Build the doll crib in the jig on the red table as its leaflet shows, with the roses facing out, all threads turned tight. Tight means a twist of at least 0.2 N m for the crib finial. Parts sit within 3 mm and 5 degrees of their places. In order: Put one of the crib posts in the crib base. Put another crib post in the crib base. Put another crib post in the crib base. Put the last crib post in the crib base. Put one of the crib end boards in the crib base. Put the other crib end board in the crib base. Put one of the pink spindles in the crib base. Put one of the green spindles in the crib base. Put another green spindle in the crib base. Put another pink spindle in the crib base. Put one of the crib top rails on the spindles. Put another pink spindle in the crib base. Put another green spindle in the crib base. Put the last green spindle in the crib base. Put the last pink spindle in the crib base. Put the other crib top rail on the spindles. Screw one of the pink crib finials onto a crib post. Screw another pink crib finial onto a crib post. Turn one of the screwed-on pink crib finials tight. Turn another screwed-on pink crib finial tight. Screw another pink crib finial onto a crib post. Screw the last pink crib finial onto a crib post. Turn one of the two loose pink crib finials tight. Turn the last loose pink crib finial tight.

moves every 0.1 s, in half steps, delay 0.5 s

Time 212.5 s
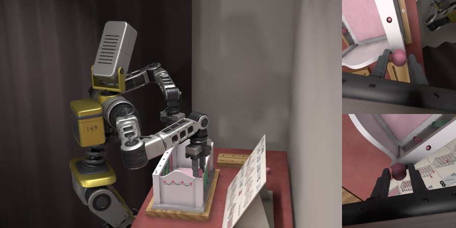C519 R518695630500600500541500591035e462652585 L493695719500600500411500545036e471629787

R500500500500388500500e501504502 L500500500498388501500
R500500500500386500500 L500500500500388500500
R500500500500386500500 L500500500500386500500e491470489
R500500500500388500500 L500500500499386498500
R500500500500388500500e500504500 L498500501500388500500e490470488
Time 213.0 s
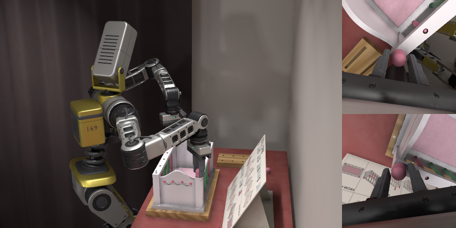C519 R518695630500600500442500581035e462652585 L493695719500600500416500446036e470624785

R500500500500386500500 L498500501498388501500
R502500499500386500500 L502500499497386500500e489470483
R500500500500386500500 L500500500500402500464
R500500500500386500500 L500500500500480500500
R500500500500402500464e500504500 L500500500500564500500
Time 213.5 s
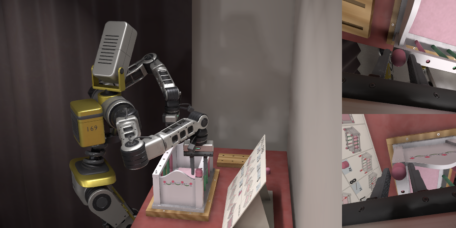C519 R518695630500600500400500490035e462652585 L493695719500600500504500400036e468617782

R500500500500480500500 L500500500500606500500e510528515
R500500500500564500500 L500500500500612500500
R500500500500606500500 L500500500500612500500
R500500500500614500500e501502502 L500500500500614500500e509526511
R500500500500614500500 L502500499500614500500
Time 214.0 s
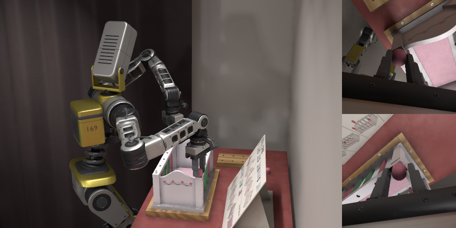C519 R518695630500600500455500411031e462653585 L493695719500600500542500409026e467614781

R500500500500614500500 L502500499502614499500
R500500500501612502500e500502500 L502500499502614499500e507522505
R500500500501612502500 L502500499502612499500
R500500500500614500500 L502500499502612499500
R500500500500614500500 L502500499502614499500e505520503
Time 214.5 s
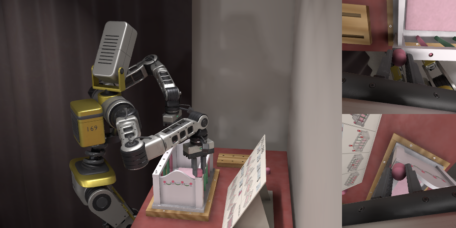C519 R518695629500600500404500473025e462653585 L493695719500600499443499418026e469622785

R500500500500614500500 L502500499502614499500
R500500500500614500500e500504500 L502500499500614500500
R500500500500614500500 L502500499500614500500
R500500500500612500500 L502500499500612500500e503514503
R500500500500612500500 L500500500500612500500
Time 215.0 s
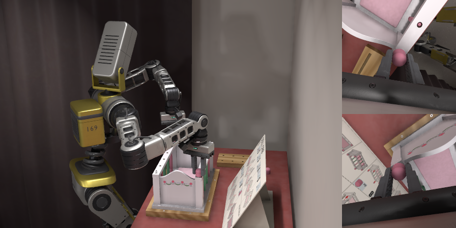C519 R518695629500600500428500569025e462652585 L493695719500600500400500508026e471628787

R500500500500614500500e500502500 L500500500500614500500
R500500500500614500500 L500500500502614499500
R500500500500614500500 L502500499502614499500e503512500
R500500500500614500500 L500500500500614500500
R500500500502614499500e497502500 L500500500500614500500
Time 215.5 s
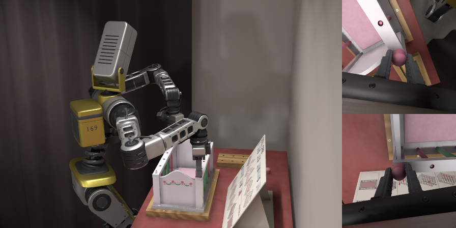C519 R518695629500600500523500597025e462652585 L493695719500600500457500590026e472633788

R500500500502614499500 L500500500502612499500
R500500500500612500500 L500500500502598499510e502506499
R500500500500612500500e500502500 L500500500500522500500
R500500500500598500510 L500500500500438500500
R500500500500522500500 L500500500500394500500e499488498
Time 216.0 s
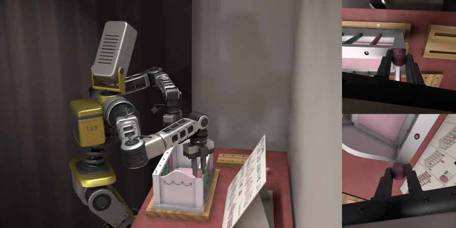C519 R518695630500600500596500528025e462652585 L493695719500600499557501582026e472637788

R500500500502438499500 L500500500500386500500
R500500500500394500500e500504500 L500500500500386500500e497482497
R500500500500394500500 L500500500500394500500
R500500500500432500500 L500500500500434500500
R500500500 L500500500500476500500
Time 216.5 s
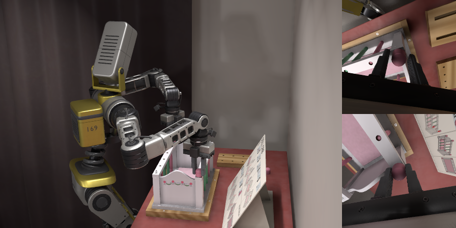C519 R518695630500600500588500453025e462652585 L493695719500600499555500584036e472637788

L500500500500496500500
hold
hold
hold
R500500500500454500500 L500500500500454500500
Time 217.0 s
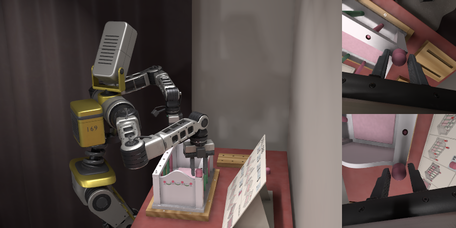C519 R518695630500600500598500520035e462652585 L493695719500600500486500599036e472634788

R500500500500406500500 L500500500498408501500e497484497
R500500500500388500500 L500500500497388500500
R500500500500388500500e501506502 L500500500500386500500
R500500500500386500500 L500500500500386500500
R500500500502386499500 L500498500500388500500e496478495
R500500500500386500500 L500500500498388501500
R500500500500388500500e500504500 L500500500500386500500e495478494
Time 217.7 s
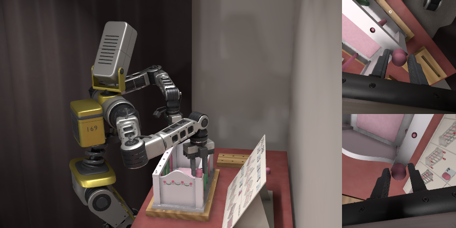C519 R518695630500600500581500559035e462651585 L493695719500600499446500584036e471632788

R500500500500388500500 L500500500500386500500
R500500500500386500500 L500498500500388500500e494474492
R500500500500386500500 L500500500497386500500
R500500500500386500500e501506502 L500500500497386500500
R500500500502388499500 L500500500498386501500
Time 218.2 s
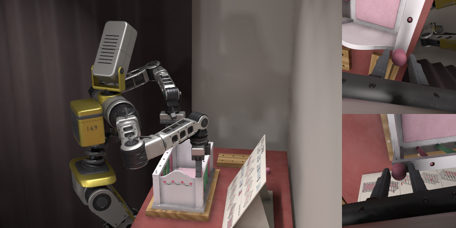C519 R518695629500600500490500599035e462652585 L493695719500600499400500495036e471627786

R500500500502388499500 L500500500500388500500e491470486
R500500500500386500500 L500500500500388500500
R500498500500386500500 L499500498500388500500e490470485
R500500500500386500500 L500500500498386501500
R500500500500386500500e500504500 L500500500498402501464e488472486
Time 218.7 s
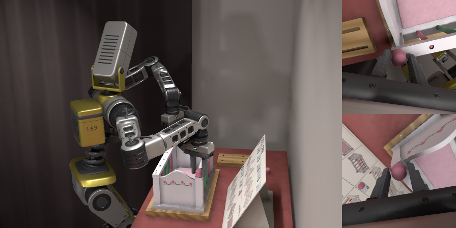C519 R518695630500600500409500541035e462653585 L493695719500600499454499411036e469621785

R500500500500388500500 L500500500500480500500
R500500500500402500464 L500500500502564499500
R500500500500480500500 L500500500500606500500
R500500500500564500500e500504500 L500500500500614500500e510528515
R500500500500606500500 L500500500500614500500
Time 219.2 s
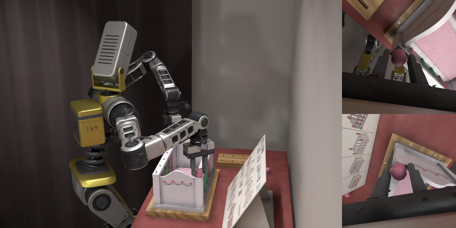C519 R518695629500600500419500442035e462653585 L493695719500600500553500415036e466613780

R500500500500612500500 L500500500500614500500
R500500500500612500500 L500500500500612500500e508526509
R500500500500614500500 L500500500502612499500
R500500500500614500500e500504500 L500500500502614499500
R500500500500614500500 L500500500502614499500
